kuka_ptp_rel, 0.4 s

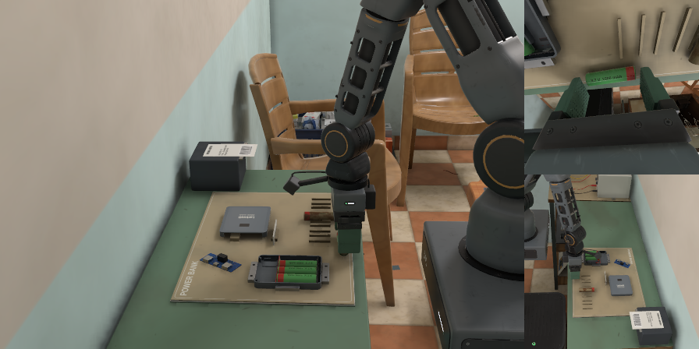R joints 36 26 137 -1 17 -39, 303 -177 32, 0 0 -100, 6 -100 0, 76. Torso joints 521. Base. Camera 332 907 620, 10 -91 -40, -99 -10 -4

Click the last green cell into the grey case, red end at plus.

PTP_REL {A1 -0.02, A2 0.35, A3 -0.07, A4 -0.02, A5 -0.29, A6 0.04}
GRIP(53.8)
